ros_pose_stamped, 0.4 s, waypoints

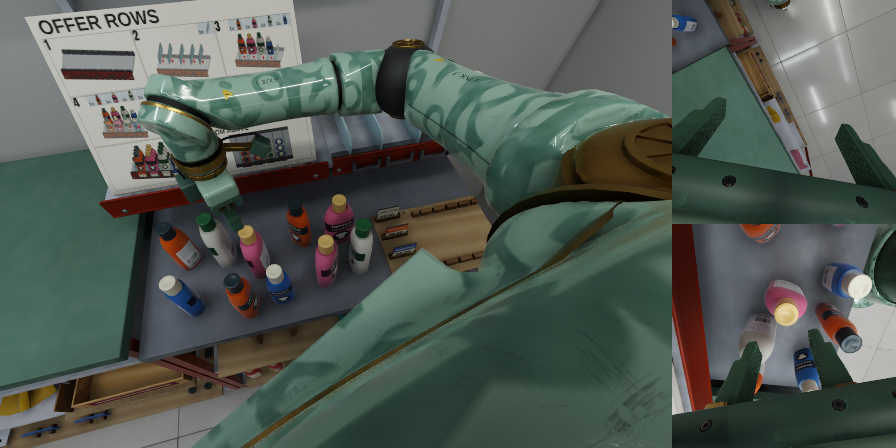R 449 -109 1018, 0 1 -100, -99 13 0, 48. L 324 377 1351, 1 1 -100, -43 90 0, 110. Base. Head -41 56. Camera 90 -49 1454, 42 -36 -83, -66 -75 0
right_pose: {position: {x: 0.4493, y: -0.1089, z: 1.0178}, orientation: {x: -0.661, y: 0.750, z: 0.000, w: 0.004}}
right_gripper: {position: 0.0478}
left_pose: {position: {x: 0.3237, y: 0.3769, z: 1.3506}, orientation: {x: -0.221, y: 0.975, z: 0.003, w: 0.004}}
left_gripper: {position: 0.1100}
base: {forward: 0.0000, left: 0.0000, turn_left: 0.000}
head: {pan: -0.717, tilt: 0.986}

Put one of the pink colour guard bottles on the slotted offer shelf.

right_pose: {position: {x: 0.4501, y: -0.1071, z: 1.0176}, orientation: {x: -0.661, y: 0.750, z: -0.001, w: 0.002}}
left_pose: {position: {x: 0.3247, y: 0.3791, z: 1.3498}, orientation: {x: -0.221, y: 0.975, z: 0.002, w: 0.004}}
base: {forward: -0.0029, left: -0.0037, turn_left: -0.016}
